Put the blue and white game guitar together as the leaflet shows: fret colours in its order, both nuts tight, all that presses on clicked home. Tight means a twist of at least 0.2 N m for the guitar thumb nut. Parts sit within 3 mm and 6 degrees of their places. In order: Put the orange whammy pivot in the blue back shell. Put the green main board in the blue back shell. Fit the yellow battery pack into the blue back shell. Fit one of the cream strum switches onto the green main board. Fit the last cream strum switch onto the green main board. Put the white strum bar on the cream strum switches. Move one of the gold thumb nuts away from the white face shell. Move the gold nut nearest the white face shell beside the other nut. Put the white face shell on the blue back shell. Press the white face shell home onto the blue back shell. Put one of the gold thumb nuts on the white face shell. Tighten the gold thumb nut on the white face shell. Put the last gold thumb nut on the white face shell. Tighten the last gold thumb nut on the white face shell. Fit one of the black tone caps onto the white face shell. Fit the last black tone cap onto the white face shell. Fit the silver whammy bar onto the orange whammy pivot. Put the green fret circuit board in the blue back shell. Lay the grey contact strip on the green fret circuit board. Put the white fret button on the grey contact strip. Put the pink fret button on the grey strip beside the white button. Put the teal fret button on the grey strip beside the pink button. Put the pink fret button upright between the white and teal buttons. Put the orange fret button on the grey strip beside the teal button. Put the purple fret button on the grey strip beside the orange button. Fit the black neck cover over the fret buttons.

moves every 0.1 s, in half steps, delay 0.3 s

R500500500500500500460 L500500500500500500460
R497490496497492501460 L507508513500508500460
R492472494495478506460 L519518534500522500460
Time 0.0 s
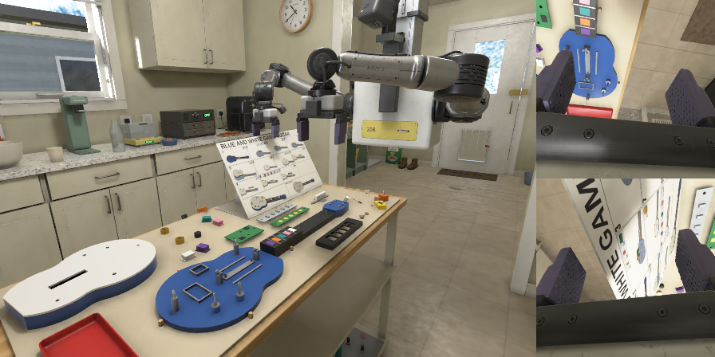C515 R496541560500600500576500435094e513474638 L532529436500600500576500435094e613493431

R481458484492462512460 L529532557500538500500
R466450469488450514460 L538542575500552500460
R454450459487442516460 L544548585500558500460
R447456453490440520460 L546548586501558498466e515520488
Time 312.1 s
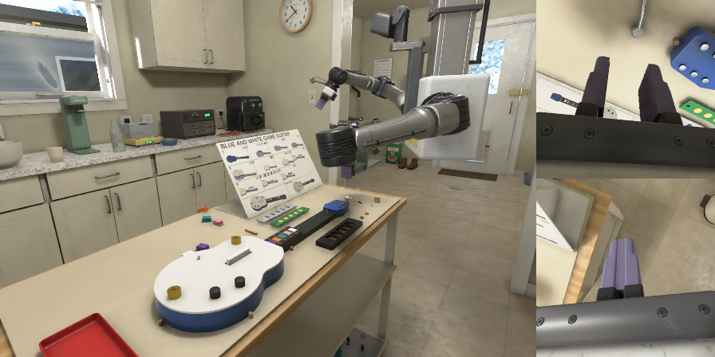C515 R566513645449585512517496598000e661491675 L576574529507599515459516410033e545531446

Le499496497
hold
hold
hold
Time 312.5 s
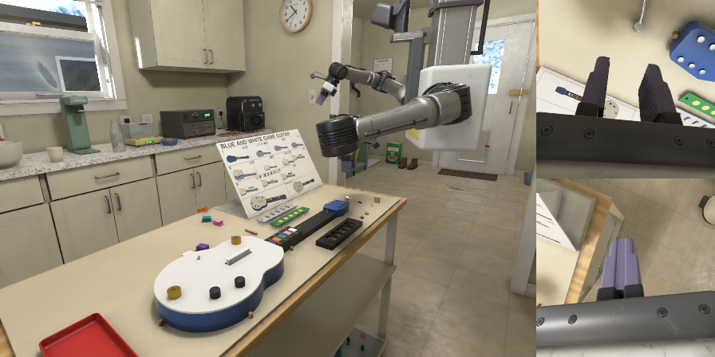C515 R566511645449585512517496598000e661486676 L576572529507599515459516410033e545527446

R500498500 L500514500504500506500
L501530498507498513500
L504546496511496519500
L503558495512496524500
L503562495513494527500
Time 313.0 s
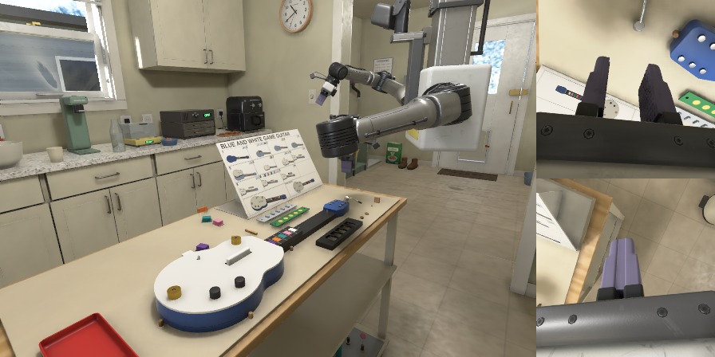C515 R566511645449585512517496598000e661486675 L576575529502598517458517411033e545529445

L503562495515494528500
L502562496515494528500
L498560499513496527500e524550492
L492552507509498518500e516534499
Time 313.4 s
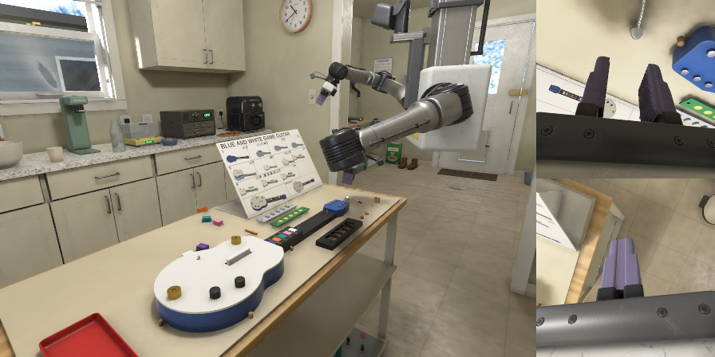C515 R566511645449585512517496598000e661486675 L576589528482595527459518411033e550540442

L489542512e509522505
L490528511e504514506
L493516505e503508504
L497506501e502502501
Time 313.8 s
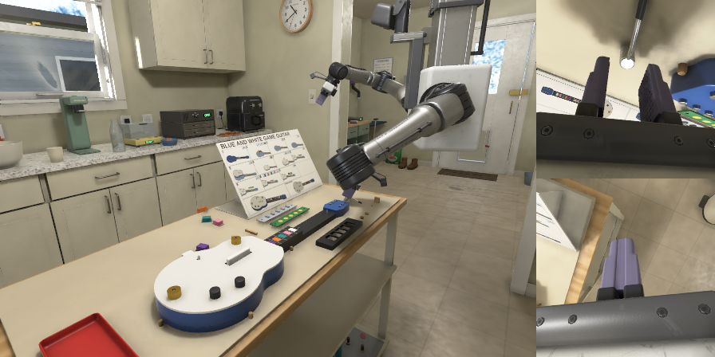C515 R566511645449585512517496598000e661486675 L576599529470590533458518411033e554549441

hold
hold
hold
L500500500500500500467
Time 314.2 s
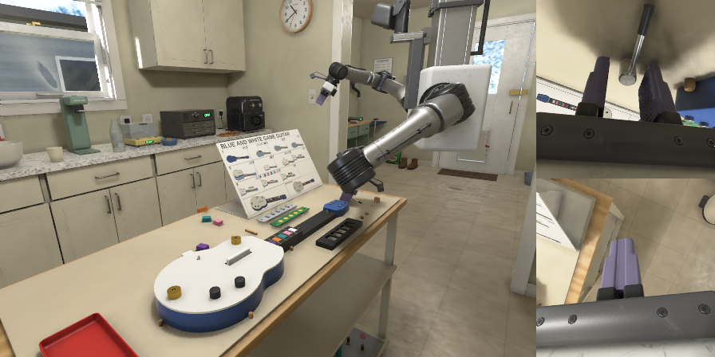C515 R566511645449585512517496598000e661486675 L574602530470590533458518411033e554550442

hold
hold
hold
hold
hold
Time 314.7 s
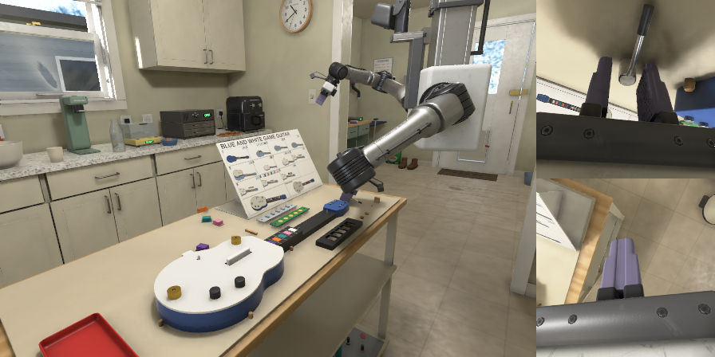C515 R566511645449585512517496598000e661486675 L574602530470590533458518411016e554550442

L500492500
L500482500
L496460496501496498500
L489436486500490496500e487462487
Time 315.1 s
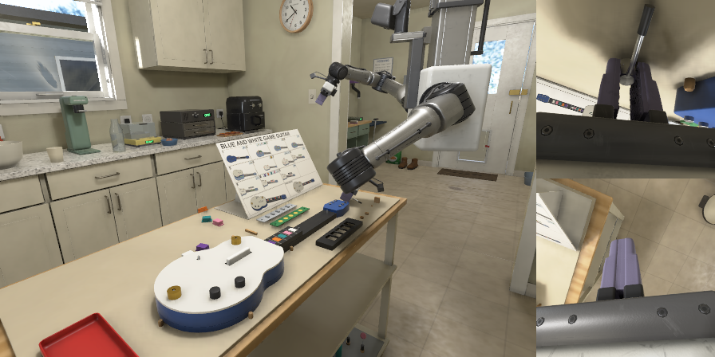C515 R566511645449585512517496598000e661486675 L574601530470590533458518411014e554549442

L472432466501486494500e493446461
L450446443502484492500e510440422
L437466425501482489500e528440400
L433484419501482489500e542448400
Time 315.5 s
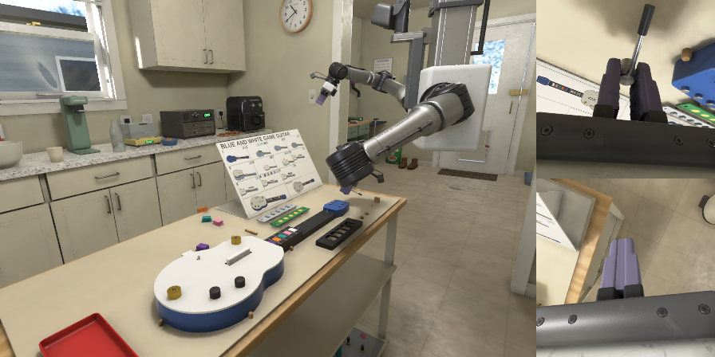C515 R566511645449585512517496598000e661486675 L570589525471590531466520408014e552542438

L431494420501482489500e550456406
L429498419501482489500e552458414
L428498416500482491500
L430498417500482491500
